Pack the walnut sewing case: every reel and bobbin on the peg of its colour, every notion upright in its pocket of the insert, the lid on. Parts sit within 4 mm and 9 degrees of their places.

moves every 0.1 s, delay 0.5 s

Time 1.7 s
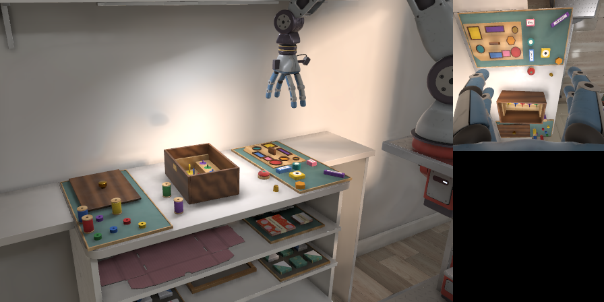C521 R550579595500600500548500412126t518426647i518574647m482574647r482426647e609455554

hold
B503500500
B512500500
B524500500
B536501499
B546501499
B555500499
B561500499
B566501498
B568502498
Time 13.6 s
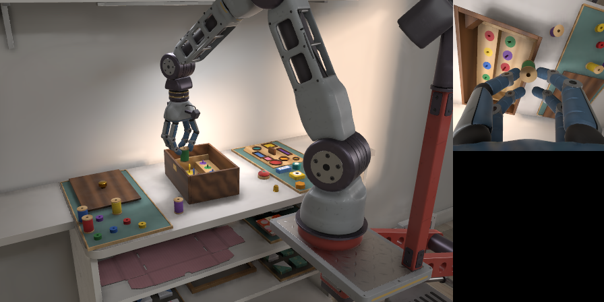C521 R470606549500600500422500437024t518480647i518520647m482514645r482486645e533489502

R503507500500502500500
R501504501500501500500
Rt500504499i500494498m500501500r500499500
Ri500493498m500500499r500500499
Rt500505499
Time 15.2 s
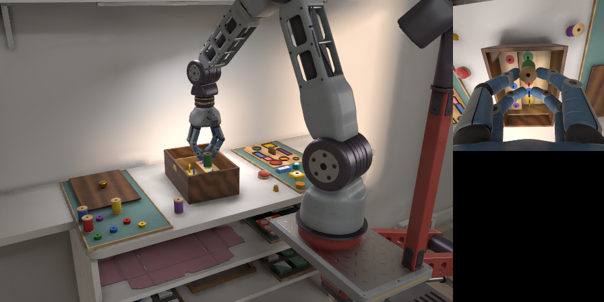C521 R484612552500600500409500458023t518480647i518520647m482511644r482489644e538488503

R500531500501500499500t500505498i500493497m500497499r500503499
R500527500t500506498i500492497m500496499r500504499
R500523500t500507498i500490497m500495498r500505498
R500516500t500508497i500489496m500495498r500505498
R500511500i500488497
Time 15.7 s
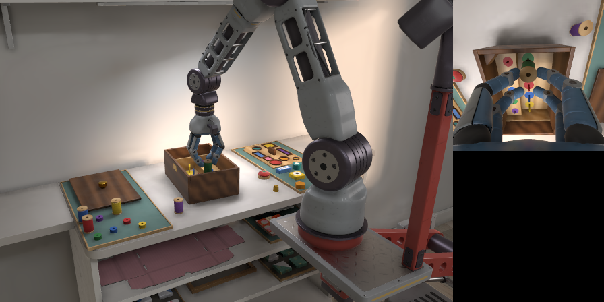C521 R485621552501600500409501458024t518480647i518520647m482516645r482484645e532491508

R500508500t500508498i500489497m500498500r500502500
R500507501t500507498i500490497
Rt500506498m500501501r500499501
R500501500t500505499i500492498m500503501r500497501
Rt500504499i500494498m500505501r500495501
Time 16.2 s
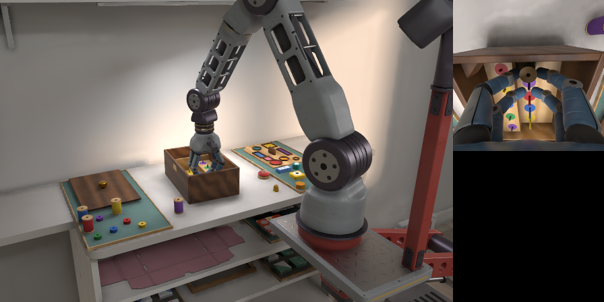C521 R485633552502600501409502458023t518481646i518520646m482510643r482490643e527495513

Rt500503499i500495499m500505502r500495502
Rt500503499i500497499m500503501r500497501
Rt500501500i500499500m500499500r500501500
Rt500499500i500500499m500497499r500503499
Ri500501500m500498499r500502499
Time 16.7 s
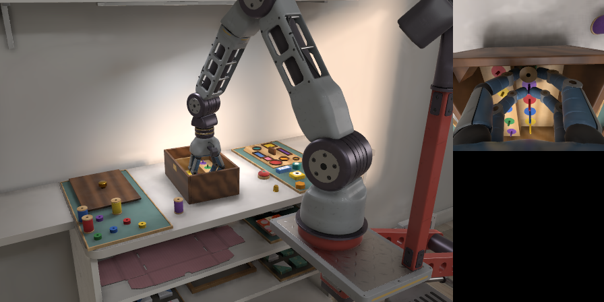C521 R485635552502600501409502459023t518481647i518520647m482510644r482490644e526496514

hold
Rt500499500i500501500m500501500r500499500
Rt500497500i500503500m500503500r500497500
Rt500495500i500505500m500509501r500491501
Ri500504500m500510502r500490502
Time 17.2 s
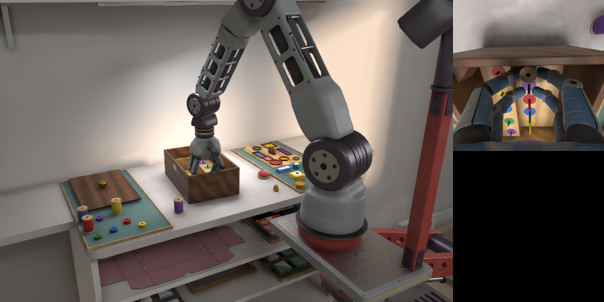C521 R485635552502600501409502458025t518479647i518521647m482512645r482488645e526496514

Rt500499500i500502500m500509502r500491502
Rm500506501r500494501
hold
Rm500502500r500498500
hold
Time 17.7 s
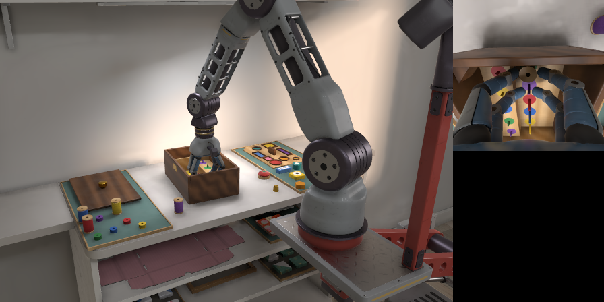C521 R485635552502600501409502458033t518475647i518525647m482516645r482484645e526496514

Rm500501500r500499500
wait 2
R500494500
R500487500
R500479500
R500474500
R500471500
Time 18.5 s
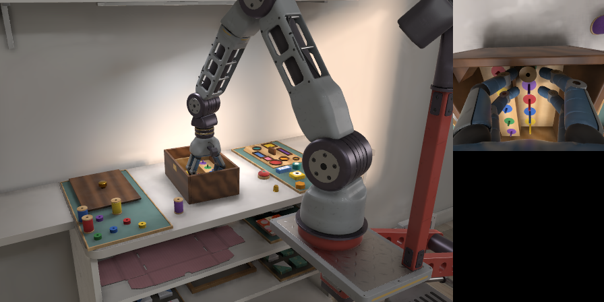C521 R485635552502600501409502458034t518475647i518526647m482525646r482475646e526496514

R500472500
R500478500
R500485500
R500492500
hold
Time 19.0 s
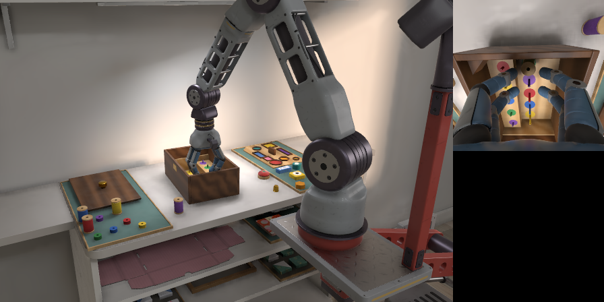C521 R485626552501600501409502458034t518475647i518526647m482525646r482475646e531491508

hold
hold
R496495496499502500500t500505499i500496499m500497500r500503500
R491491492497504501500t500506499i500494499m500496500r500504500
R483490485495508502500i500495500m500496500r500504500
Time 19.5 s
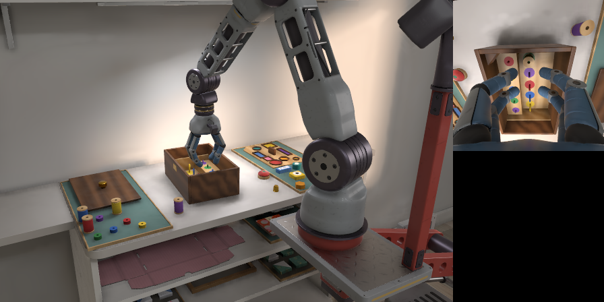C521 R485617552502600501409502458034t518475647i518526647m482525646r482475646e535489505

R475492479494511503500t500503500i500496500m500496500r500504500
R467494471493513503500t500505499i500493498m500492498r500508498
R462496466492514502500t500500501i500499500m500499500r500501500
R458497463492513502500t500501499i500497499m500497499r500503499
R456499462492512502500t500498501i500501501m500502501r500498501
R456501462491513502500i500501501m500501501r500499501
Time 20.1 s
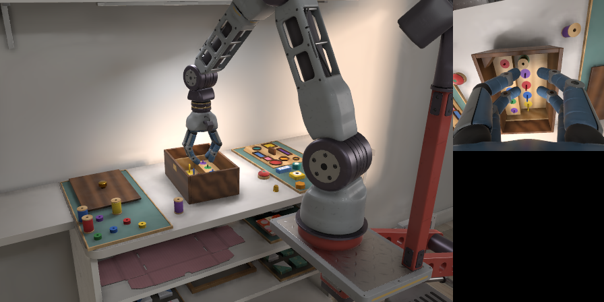C521 R480614547500600496406498466024t518481646i518521646m482521646r482479646e534489503

R456505462490515501500
R457510462489517500500
R458516463487519500500
R463524468486521500500
R470531475486520499500
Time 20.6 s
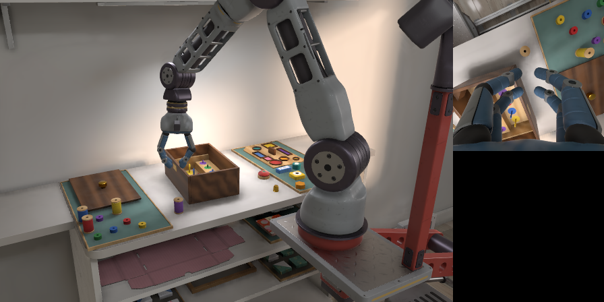C521 R459612528494599484401493489019t518482646i518517646m482518646r482482646e525492500

R480534483489515499500
R488531491492510499500
R495524496
R498516499498502500500
R500509500
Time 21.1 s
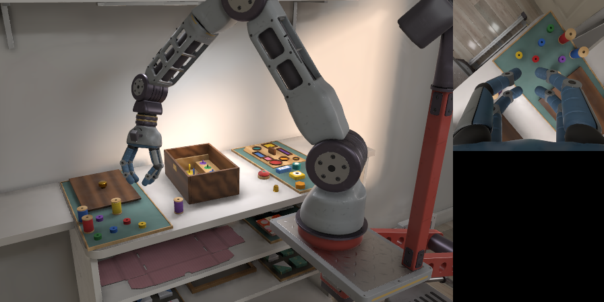C521 R438620509488593467403496524021t518481647i518519647m482519647r482481647e510500502

R500505501
hold
hold
hold
hold
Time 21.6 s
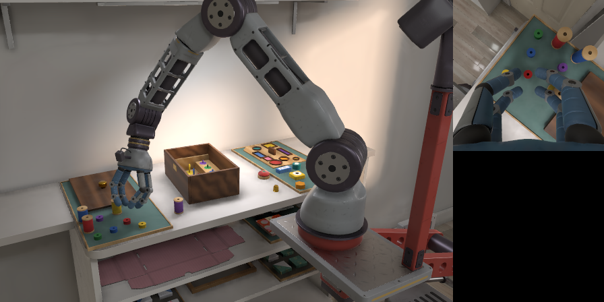C521 R434632505485590459407500536021t518481647i518519647m482519647r482481647e503507505

hold
Ri500504500m500485495r500488500
Rm500484494r500488501
Rm500484494r500488501
Rm500485492r500487500
Rm500485491r500488499
Rm500486491
Rm500487490
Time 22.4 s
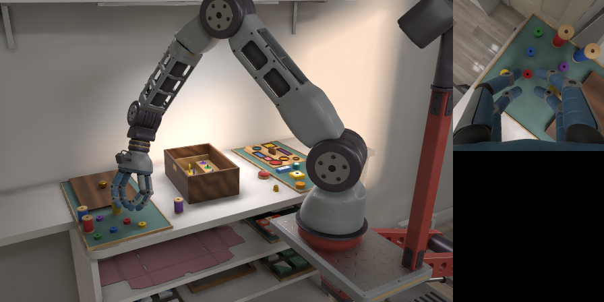C521 R434633505484590459407500536024t518481647i518522647m482506642r482472647e502507505

Rm500488490
Rm500491491
Rm500494492
Rm500497494
Rm500498494
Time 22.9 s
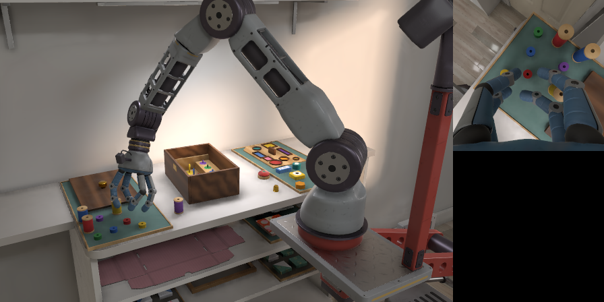C521 R434633505484590459407500536025t518481647i518523647m482488632r482460647e502507505

Rm500499495r500508500
Rm500499495r500510502
Rm500499495r500517498
Rm500499495r500517497
Rm500499495r500517496
Rm500500495r500516495
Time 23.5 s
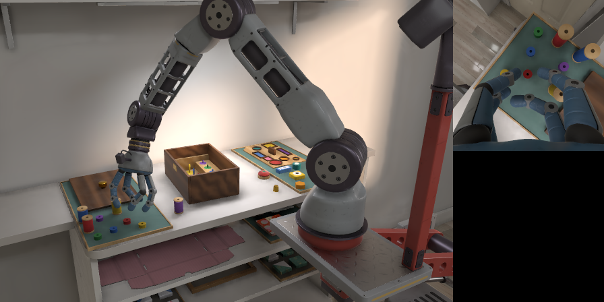C521 R434633505484590459407500536025t518481647i518523647m482479619r482459646e502507505

Rm500500495r500516494
Rm500500495r500515493
Rm500500495r500515493
Rm500499494r500514492
Rm500499494r500514492
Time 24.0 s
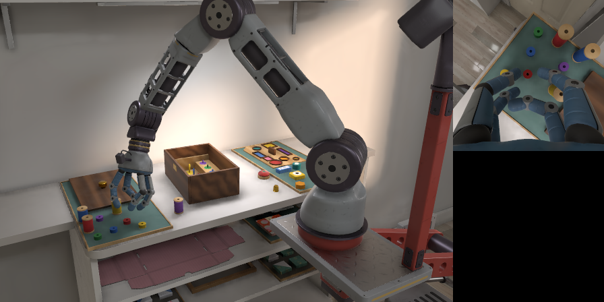C521 R434633505484590459407500536025t518481647i518523647m482477611r482481644e502507505

Rm500499494r500513491
Rm500499495r500513491
Rr500510495
Rr500512490
Rr500511489
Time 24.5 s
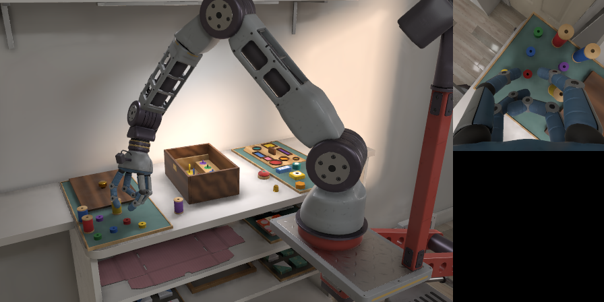C521 R434633505484590459407500536025t518481647i518523647m482479604r482498636e502507505

Rr500511489
Rm500498499r500511489
Rr500511489
hold
Rr500510489
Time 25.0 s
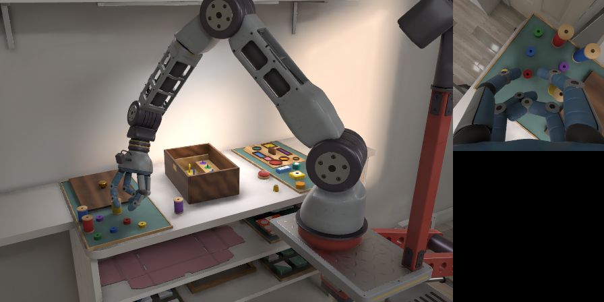C521 R434633505484590459407500536025t518481647i518523647m482480598r482509627e502507505

Rr500510489
hold
Rr500510489
hold
Rr500510489
R500501500r500505496
R500505500
R501511500
R501516499r500505496
R501518500
R501515500
R501511500r500505496
R500508500
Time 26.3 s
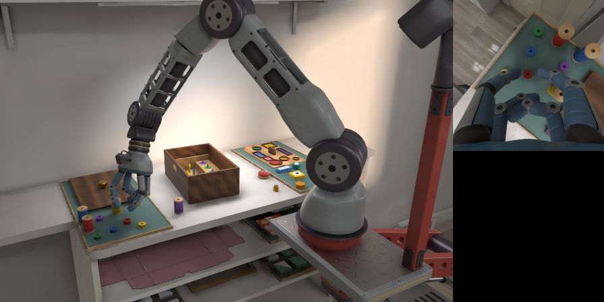C521 R434634505484590459407500536025t518481647i518523647m482480597r482510625e501508505

R500507500
hold
hold
hold
Ri500497501
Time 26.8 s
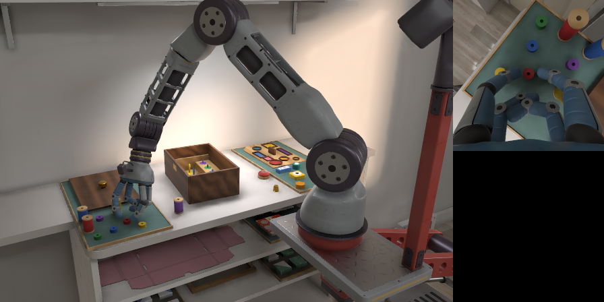C521 R434642505485590459407500536025t518481647i518523647m482480597r482509626e498511507

hold
Ri500496501
Ri500495500
Ri500495499
Ri500496499
hold
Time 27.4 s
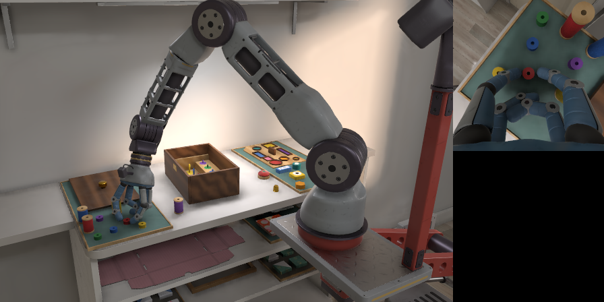C521 R434643505484590459407500536024t518481647i518521648m482480597r482509626e498512507

hold
hold
hold
R500502500
R500503500
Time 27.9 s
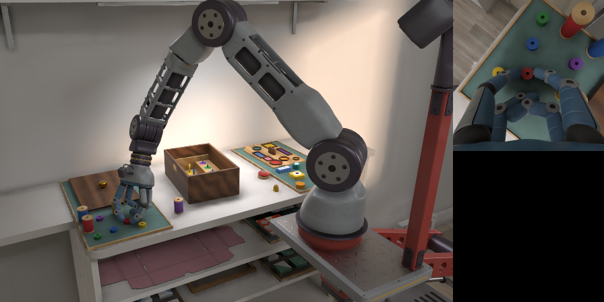C521 R434643505485590459407500536019t518481647i518516647m482480597r482509626e498512507

hold
R500501500i500498499
R500492500i500497499
R500481500i500496499
R503469502501497501500i500496499
R506464505502491501500
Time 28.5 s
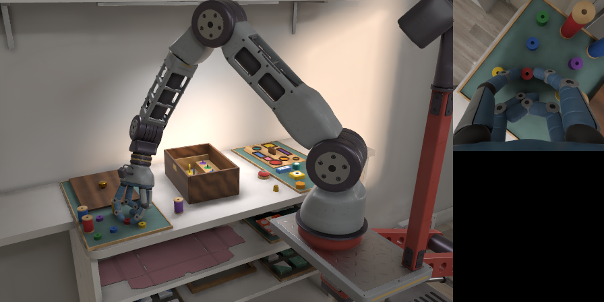C521 R434643505484590459407500536018t518481647i518516647m482480597r482509626e497512507

R513462511503482502500
R519465517503472502500i500498500
R527470524504467502500i500499500
R533477528504466501500i500501500
R540483533503466500500
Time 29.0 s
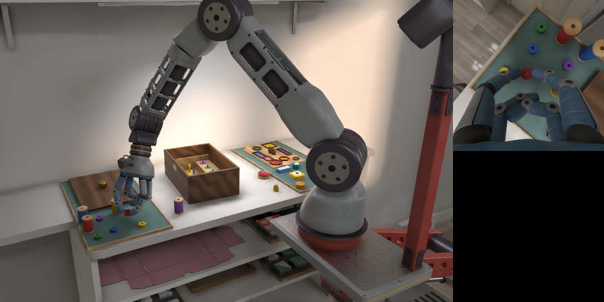C521 R436630506487590460404498528017t518480647i518514646m482480597r482509626e503506505

R544489537502467499500
R546493539501471498500
R547497539500474497500
R548501540500477497500i500499500
R548502540500479497500
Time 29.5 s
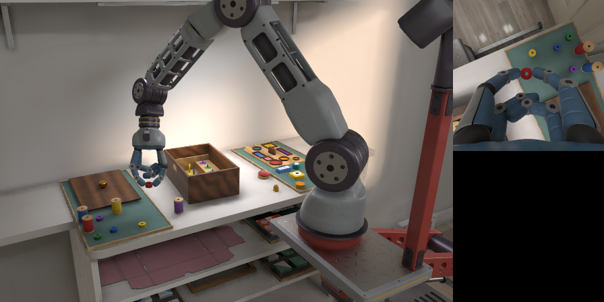C521 R453618521506593463405495471018t518481647i518515647m482480597r482509626e512500507

R547503538499479496500i500498500
R543503535499478495500
R536505530498479494500
R527506523498482494500i500498499
R518507516499487496500
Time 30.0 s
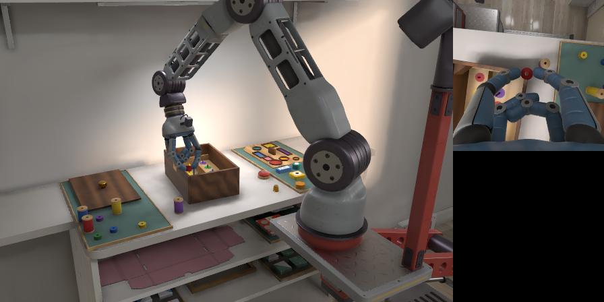C521 R475616539522592469423497436018t518481647i518515647m482480597r482509626e519499514

R511506509500492497500i500499499
R506505505500496498500
R502503502500498499500i500500499
R501501501
hold
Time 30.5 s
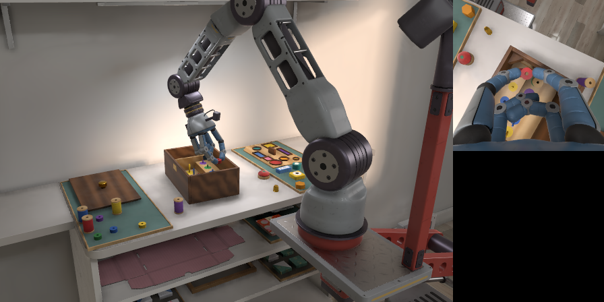C521 R492618554539589476447500415017t518481647i518514647m482480597r482509626e521501520

hold
hold
hold
R500506499
R500512499
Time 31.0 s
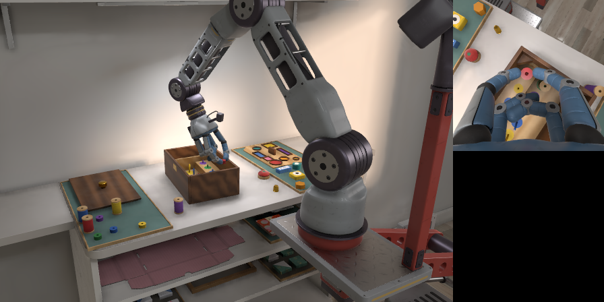C521 R494620555541588477451500413018t518481647i518515646m482480597r482509626e520502521

R501520499
R501524500
R501525500
R500521500
R500515500
R500511500
R500508500
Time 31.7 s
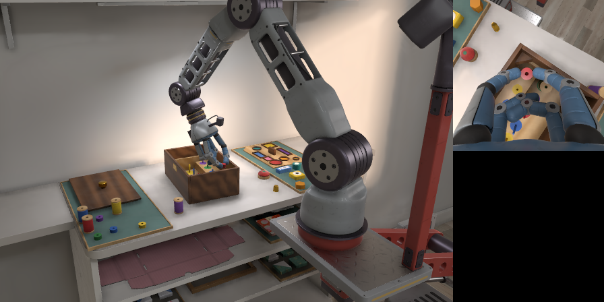C521 R494626555541588477451500413018t518481647i518515646m482480597r482509626e517505523

R500507500
R500504500
hold
hold
Ri500503499
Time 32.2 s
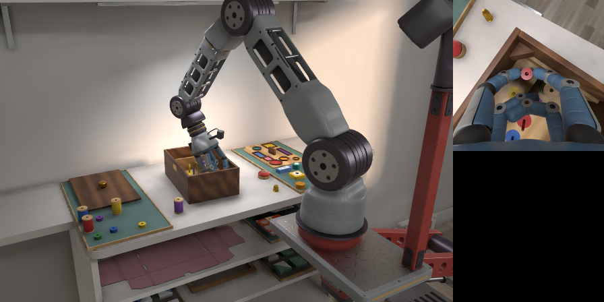C521 R494635555541588477451500413018t518481647i518515646m482480597r482509626e514509526

hold
hold
Ri500505500
Ri500506501
hold
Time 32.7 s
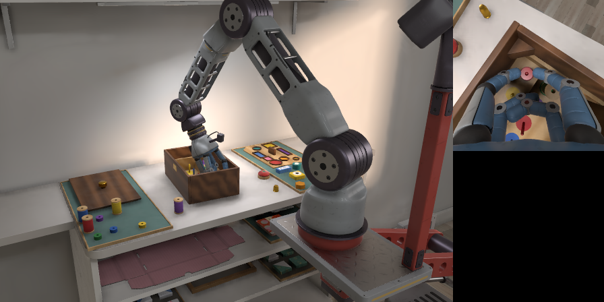C521 R494636555541588477451500413018t518481647i518515646m482480597r482509626e514509526

Ri500503501
Ri500501501
hold
hold
R500492499i500501501
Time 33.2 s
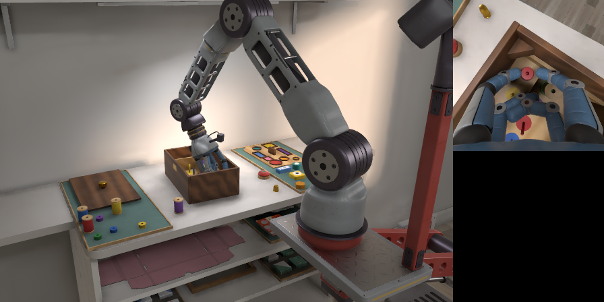C521 R494636555541588477451500413025t518481647i518522646m482480597r482509626e514509526

R500482499
R500471499
R497464497
R487460487500499500500
R476462476500498500500
R466473465500498500500
R460485459501498501500
R456495455500497501500
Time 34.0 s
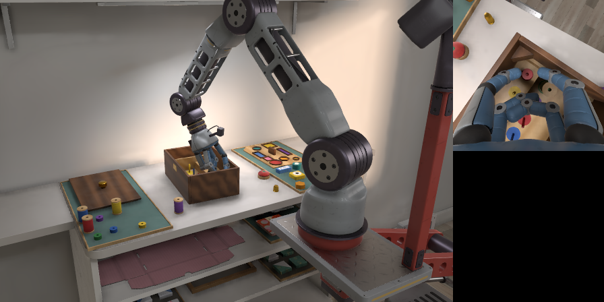C521 R494627554541588477451500413026t518481647i518523647m482480597r482509626e518504522

R456498455500497501500
R456500455500497500500
R456500455500497501500t500499500
R456501456500497501500
R457502456499497501500
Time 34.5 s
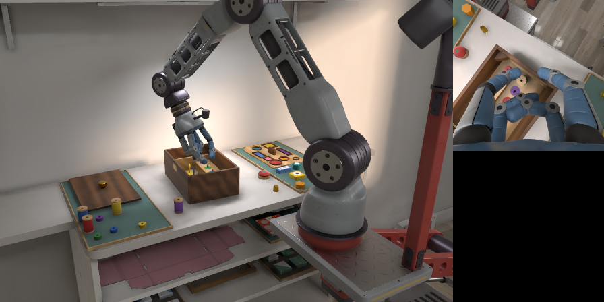C521 R479613539541589480454501411026t518481647i518523647m482480597r482509626e515499509

R457509456499497501500
R459518459499497501500
R468532467499498501500
R478541478499498501500
R489542489
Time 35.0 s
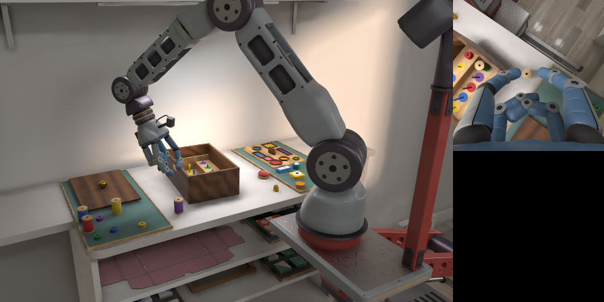C521 R456613515542589483459502409027t518480647i518523647m482480597r482509626e503504498

R496537496
R499527500
R500517500
R500508500
R500505500
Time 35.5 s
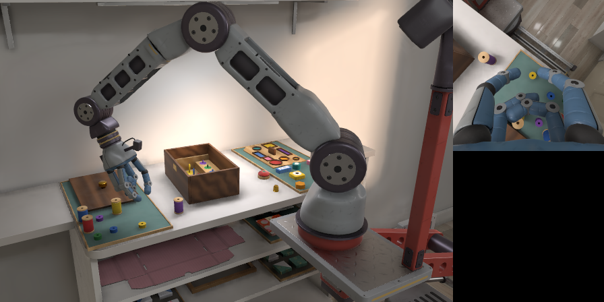C521 R440627498542589484464500407027t518480647i518523647m482480597r482509626e488517493

hold
hold
hold
hold
hold
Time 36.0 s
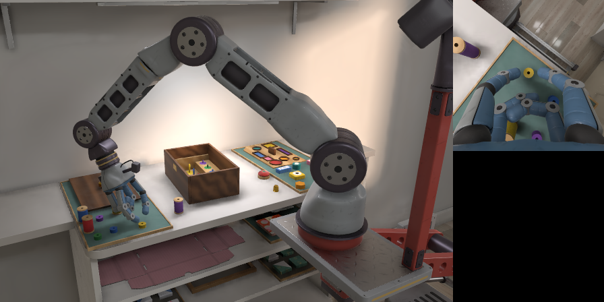C521 R439638497541590484464500407027t518480647i518523647m482480597r482509626e485521493

R501504499
R502508498
R502510498
R500509500
R500508500
R500506500
hold
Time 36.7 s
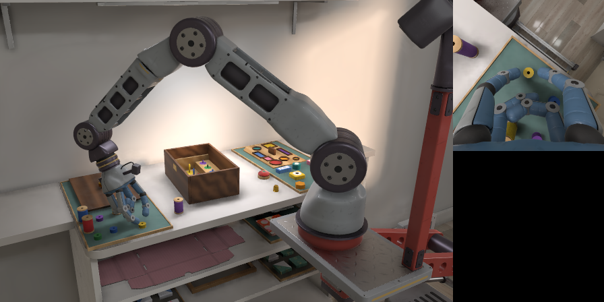C521 R440640497541590484464500407027t518480647i518523647m482480597r482509626e485521493

R500501500
hold
hold
Ri500497501
hold
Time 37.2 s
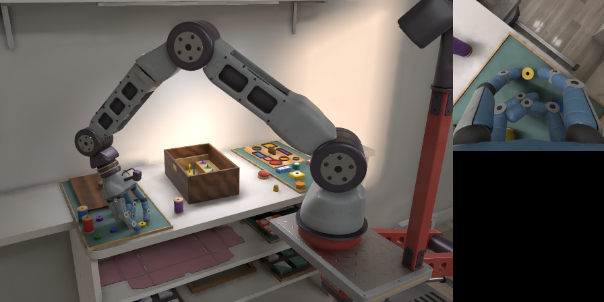C521 R440643497541590484464500407027t518480647i518523647m482480597r482509626e483523493

hold
Ri500495500
Ri500495499
Ri500495499
Ri500495499
Ri500495499
hold
Ri500496499
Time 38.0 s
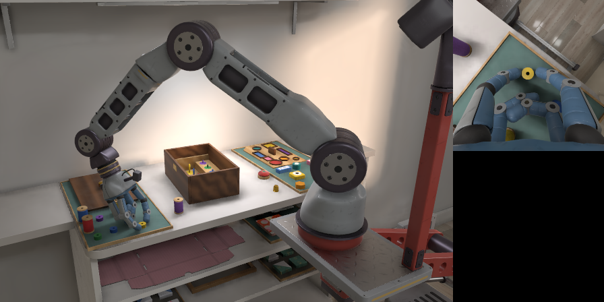C521 R440643497541590484464500407022t518480647i518518648m482480597r482509626e483523493

Rt500501500i500496500
hold
R500501500i500496500
R500502500i500495499
R500503500i500495498
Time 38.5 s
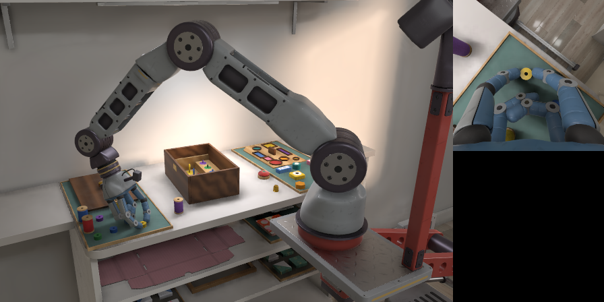C521 R440643497541590484464500407017t518480647i518513647m482480597r482509626e483523493

R500503500i500496499
R500501500i500500499
R500492500
R501482501i500501500
R503470503i500499499
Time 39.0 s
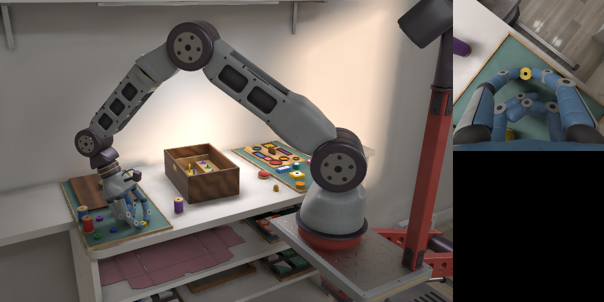C521 R440643497541590484464500407016t519479647i518512647m482480597r482509626e483523493

R505464508i500498499
R513460518500501500500i500496499
R521461528i500495498
R529467538500502500500i500494498
R533476544500502499500
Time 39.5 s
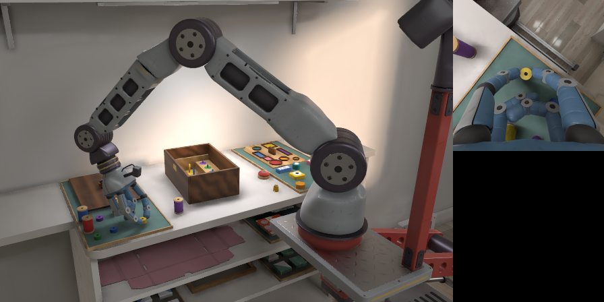C521 R440637497541590484464500407018t519480647i518513647m482480597r482509626e486520493

R536485548
R537491549500501499500
R538495550500501499500
R537498550500501499500
R537500550
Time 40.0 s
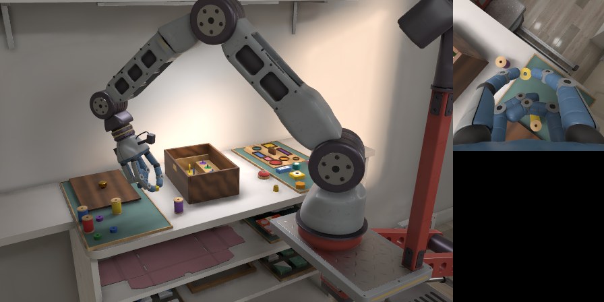C521 R452619513540590483461500408016t518479648i518511646m482480597r482509626e500507499

R537501550500501498500
R536502548
R533503544500501498500
R528504537
R523505530501501499500
